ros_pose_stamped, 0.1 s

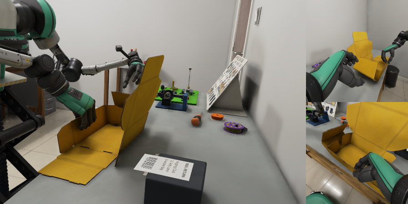R 437 -58 62, -16 39 -91, 97 24 -7, 0, tips 16 41 124, 20 55 124, 4 53 124, -12 49 120, -28 53 109. L 496 220 147, -9 -74 -67, -75 49 -45, 59, tips 14 -10 125, 21 -84 125, 4 -84 125, -13 -84 122, -28 -87 109. Base. Camera 818 -753 344, -21 94 -26, 97 24 8
right_pose: {position: {x: 0.4372, y: -0.0581, z: 0.0622}, orientation: {x: -0.609, y: -0.763, z: -0.105, w: 0.190}}
right_gripper: {position: 0.0000}
right_thumb: {thumb_x: 0.0160, thumb_y: 0.0406, thumb_z: 0.1236}
right_index: {index_x: 0.0203, index_y: 0.0554, index_z: 0.1241}
right_middle: {middle_x: 0.0038, middle_y: 0.0531, middle_z: 0.1244}
right_ring: {ring_x: -0.0121, ring_y: 0.0492, ring_z: 0.1205}
right_little: {little_x: -0.0279, little_y: 0.0529, little_z: 0.1093}
left_pose: {position: {x: 0.4958, y: 0.2202, z: 0.1468}, orientation: {x: 0.360, y: -0.840, z: 0.352, w: 0.202}}
left_gripper: {position: 0.0595}
left_thumb: {thumb_x: 0.0145, thumb_y: -0.0096, thumb_z: 0.1246}
left_index: {index_x: 0.0211, index_y: -0.0840, index_z: 0.1253}
left_middle: {middle_x: 0.0041, middle_y: -0.0841, middle_z: 0.1254}
left_ring: {ring_x: -0.0127, ring_y: -0.0844, ring_z: 0.1217}
left_little: {little_x: -0.0276, little_y: -0.0873, little_z: 0.1094}
base: {forward: 0.0000, left: 0.0000, turn_left: 0.000}

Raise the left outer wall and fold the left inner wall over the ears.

right_pose: {position: {x: 0.4422, y: -0.0577, z: 0.0581}, orientation: {x: -0.636, y: -0.756, z: -0.062, w: 0.142}}
right_thumb: {thumb_x: 0.0130, thumb_y: 0.0526, thumb_z: 0.1186}
right_index: {index_x: 0.0203, index_y: 0.0514, index_z: 0.1231}
right_middle: {middle_x: 0.0038, middle_y: 0.0501, middle_z: 0.1234}
right_ring: {ring_x: -0.0119, ring_y: 0.0486, ring_z: 0.1209}
right_little: {little_x: -0.0278, little_y: 0.0529, little_z: 0.1093}
left_pose: {position: {x: 0.5233, y: 0.2086, z: 0.1267}, orientation: {x: 0.399, y: -0.817, z: 0.342, w: 0.237}}
left_gripper: {position: 0.0604}
left_thumb: {thumb_x: 0.0146, thumb_y: -0.0093, thumb_z: 0.1245}
left_index: {index_x: 0.0211, index_y: -0.0842, index_z: 0.1253}
left_middle: {middle_x: 0.0041, middle_y: -0.0851, middle_z: 0.1254}
left_ring: {ring_x: -0.0127, ring_y: -0.0846, ring_z: 0.1217}
base: {forward: 0.0001, left: -0.0001, turn_left: -0.001}
